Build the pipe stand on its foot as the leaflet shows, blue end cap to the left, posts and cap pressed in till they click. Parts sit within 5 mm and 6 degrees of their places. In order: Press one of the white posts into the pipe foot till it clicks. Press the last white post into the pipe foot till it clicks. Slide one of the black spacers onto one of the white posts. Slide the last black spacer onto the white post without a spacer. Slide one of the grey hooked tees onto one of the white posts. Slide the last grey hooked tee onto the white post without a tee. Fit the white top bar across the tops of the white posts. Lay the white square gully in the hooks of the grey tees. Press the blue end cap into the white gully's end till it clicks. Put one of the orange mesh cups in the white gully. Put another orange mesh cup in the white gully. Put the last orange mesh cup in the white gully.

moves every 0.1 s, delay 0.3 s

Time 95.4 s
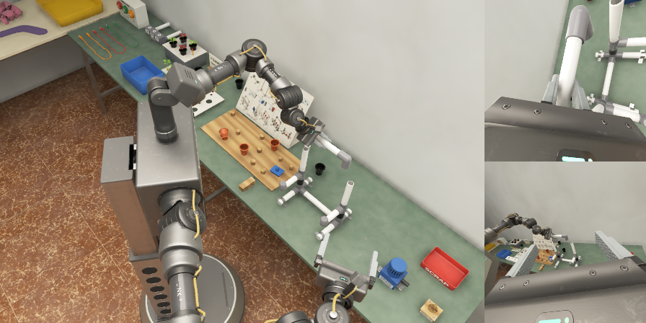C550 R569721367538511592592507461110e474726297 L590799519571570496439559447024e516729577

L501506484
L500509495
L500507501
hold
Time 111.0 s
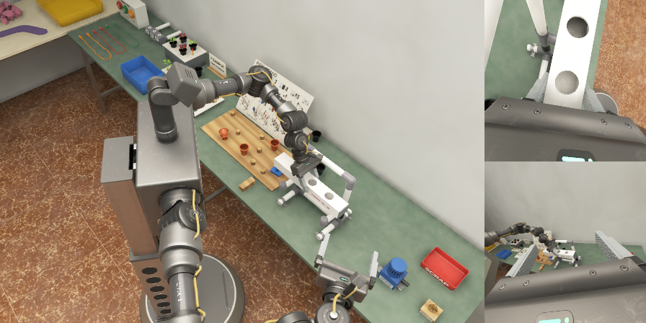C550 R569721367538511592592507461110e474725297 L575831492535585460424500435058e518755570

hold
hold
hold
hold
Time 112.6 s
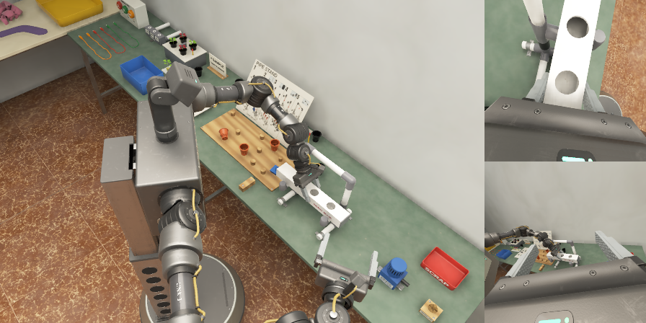C550 R569721367538511592592507461110e474725297 L577844490535585460425500434058e519764565

hold
L500501500500500500516
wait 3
L499493500
L497482501
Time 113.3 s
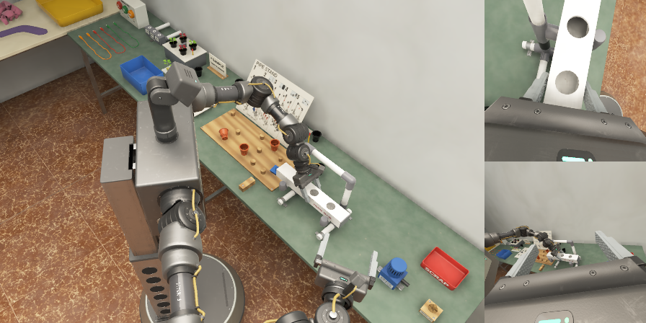C550 R569721367538511592592507461110e474725297 L577844490535585460425501434070e519764565

L497470503500499500500
L496464504
L497459504
L496457504e502469509
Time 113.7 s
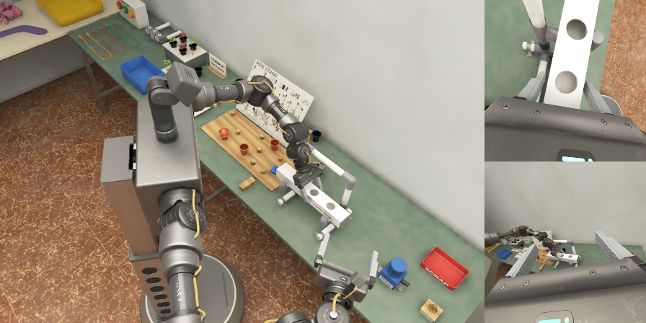C550 R569721367538511592592507461110e474725297 L577841490535585460425500434074e519762566

L488459509500502500500
L474467518500503499500
L460481526499504498500
L452495533499505496500
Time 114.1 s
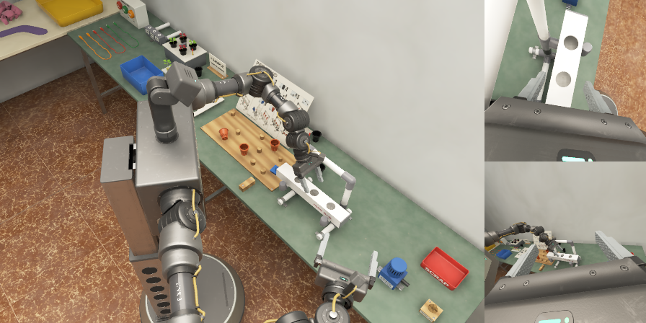C550 R569721367538511592592507461110e474725297 L575825492535585460425500434074e519752570

L451507538498502494496
L453514540496495492500
L458518539495486491491
L465521538494480492500
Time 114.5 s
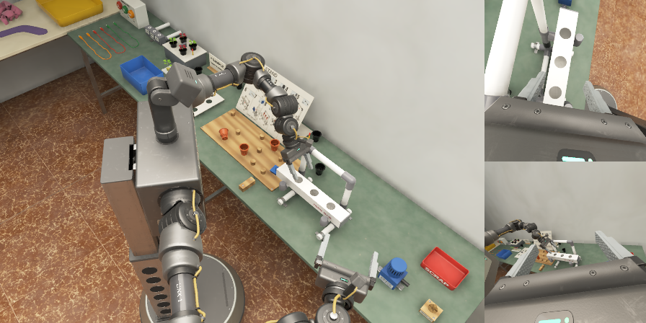C550 R569721367538511592592507461110e474726297 L562816501536583458422503438074e509747585

L470523536494476494497
L476524534495474496500
L482523531496474498500e462518508
L486525530496473499500e470519503
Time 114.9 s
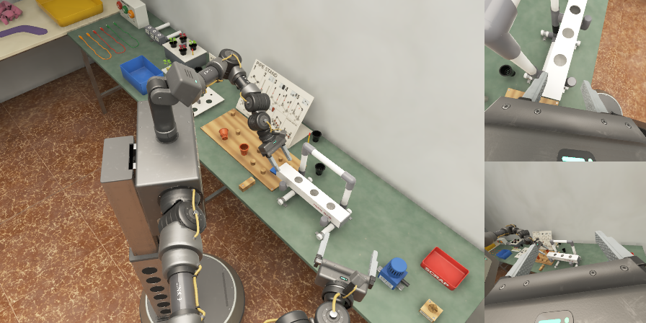C550 R569721367538511592592507461110e474726297 L543824519555575462437507423062e477758604

L489525528497473499500
L491527528498473499500
L493529528498473499500
L496532528498473499500
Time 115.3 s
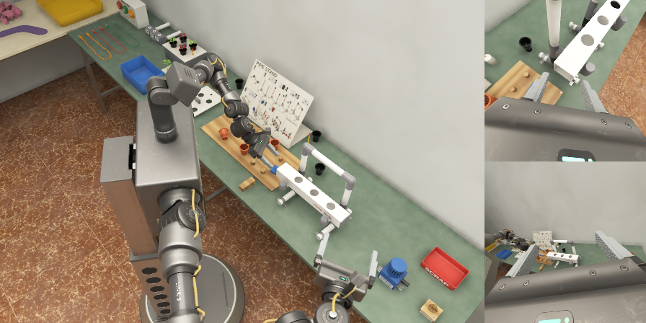C550 R569721367538511592592507461110e474725297 L536834532567571481470503405062e464767606

L500536526499474499500
L505539523500476499500e504537478
L508538519500481500500e508529480
L511531512500489499500e508518486
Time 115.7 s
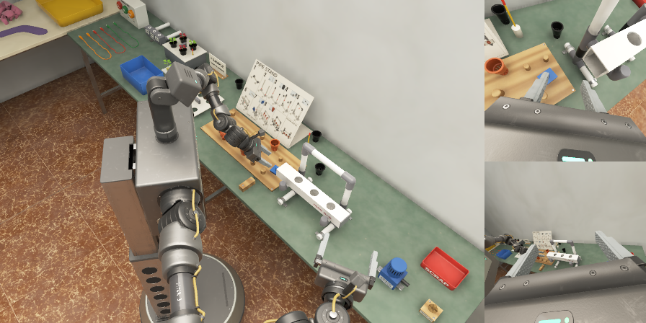C550 R569720367538511592592507461110e474726297 L533845542570571502502501400062e459777603

L511524507
L509516503
L505509501500500500500
hold
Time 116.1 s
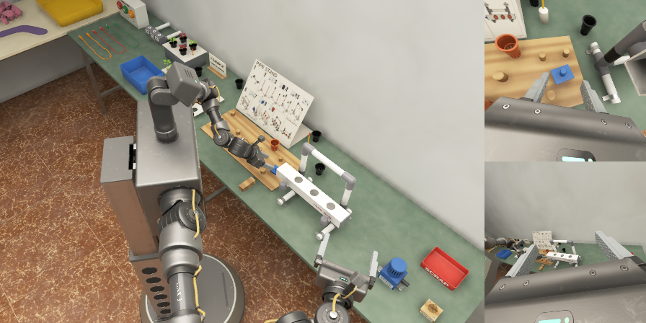C550 R569721367538511592592507461110e474725297 L535859550568571520528500404062e460788595

hold
L501500500
hold
hold
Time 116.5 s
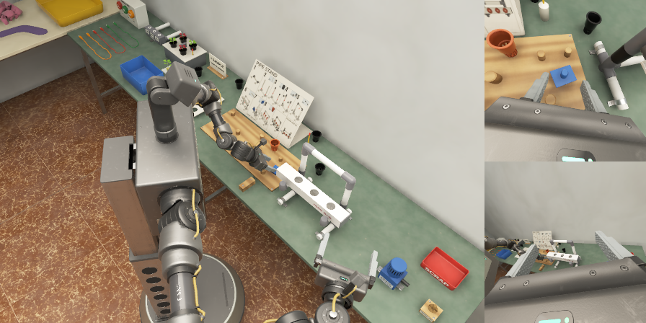C550 R569721367538511592592507461110e474725297 L537864551568571521529500404062e461790594

L506506502500501500474
L512512504500502500500
L517516505500503500500
L518518506499503501500
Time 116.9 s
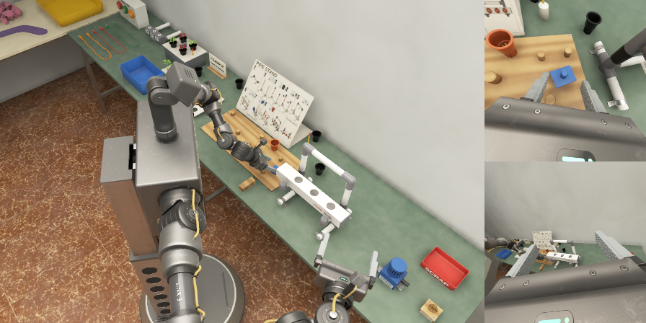C550 R569721367538511592592507461110e474725297 L538864551568571521529500404062e462790594

L516517506499503501500
L512513504
L506507502500501500500
L502502501
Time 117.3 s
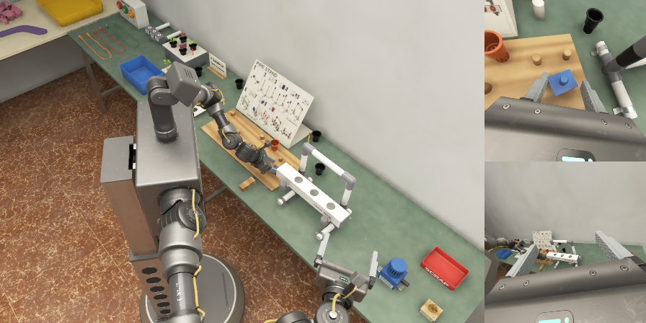C550 R569721367538511592592507461110e474725297 L544870553568571518526500403062e464791592

hold
L500500500500500500464
hold
hold
